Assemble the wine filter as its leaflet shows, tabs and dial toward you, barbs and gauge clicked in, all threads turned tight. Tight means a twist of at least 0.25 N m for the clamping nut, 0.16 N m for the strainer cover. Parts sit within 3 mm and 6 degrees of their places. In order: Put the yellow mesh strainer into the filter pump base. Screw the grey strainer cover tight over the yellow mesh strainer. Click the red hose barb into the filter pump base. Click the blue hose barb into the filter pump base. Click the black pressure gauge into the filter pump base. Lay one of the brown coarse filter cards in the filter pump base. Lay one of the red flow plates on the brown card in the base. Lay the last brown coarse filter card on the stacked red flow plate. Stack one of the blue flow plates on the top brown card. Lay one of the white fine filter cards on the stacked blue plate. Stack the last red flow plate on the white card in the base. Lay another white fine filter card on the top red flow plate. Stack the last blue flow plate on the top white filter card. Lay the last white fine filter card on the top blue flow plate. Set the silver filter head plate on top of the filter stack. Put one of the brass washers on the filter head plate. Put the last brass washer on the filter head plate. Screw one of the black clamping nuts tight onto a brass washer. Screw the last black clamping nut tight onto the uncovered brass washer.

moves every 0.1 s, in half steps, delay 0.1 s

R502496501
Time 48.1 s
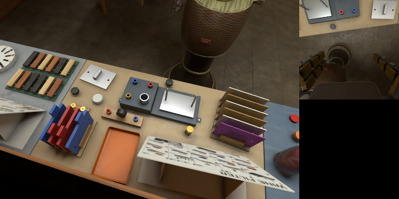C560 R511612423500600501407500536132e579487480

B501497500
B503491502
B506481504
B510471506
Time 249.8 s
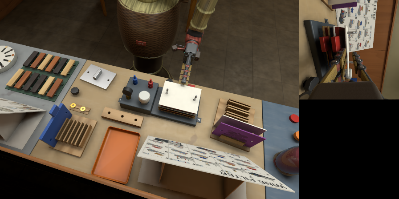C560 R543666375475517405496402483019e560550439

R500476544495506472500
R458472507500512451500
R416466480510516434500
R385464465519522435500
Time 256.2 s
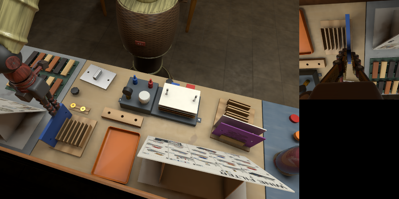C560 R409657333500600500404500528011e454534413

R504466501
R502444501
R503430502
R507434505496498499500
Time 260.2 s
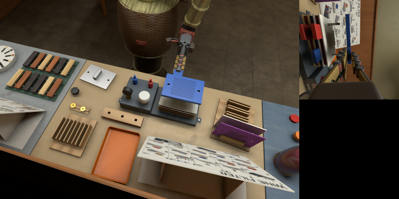C560 R535655379475501403500400499011e559549439

R499512504
R498500503
Re488498514
hold
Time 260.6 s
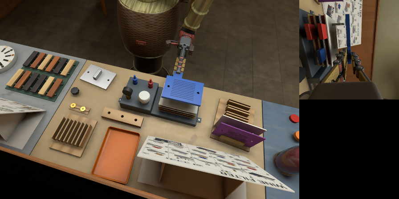C560 R535658379475501403500400499011e561553438

Re492500511
hold
hold
hold
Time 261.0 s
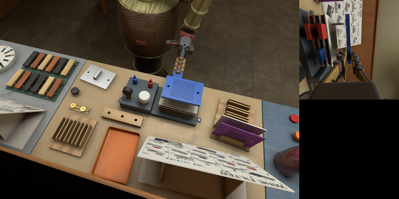C560 R535658379475501403500400499011e560553439

hold
R496496502
hold
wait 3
R499500502
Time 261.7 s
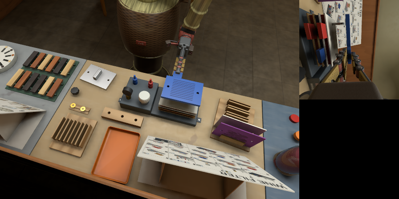C560 R535658379475501403500400499011e559553439

R499506502497502498500
R499508504
R500506503
R499504504
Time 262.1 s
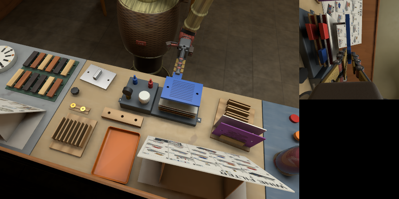C560 R535660379474500403499400500011e560555439

R498504503
R498506503
R499506502
R499508502
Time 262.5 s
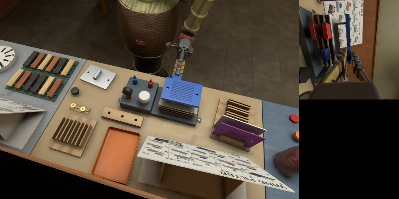C560 R535662379474500403499400500011e561557439

R499508502
R498508503
R498508503500498500500
R499508502
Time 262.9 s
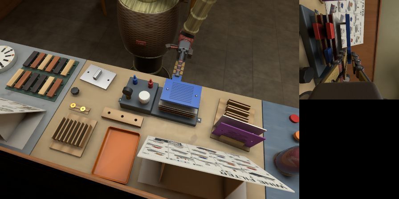C560 R535664379474500403499400500011e561559438

R499508502
R500508503
R500508503
R499508502500500500500
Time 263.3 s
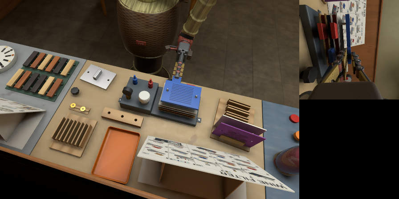C560 R535667379475501403499400499011e562562437

R498508503
R498508503
R499508502
R499504502500500500500
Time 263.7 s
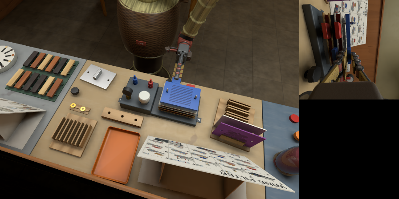C560 R535669379475501403500400499011e562564437

hold
hold
R499496502498500499510
R499496502498500499508
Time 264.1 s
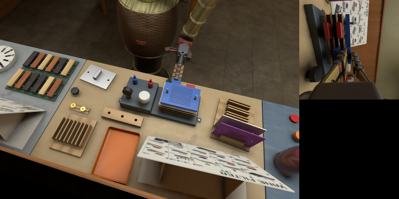C560 R535670379475502403500400498011e562565437

hold
R498496503500500500500
hold
R503496517
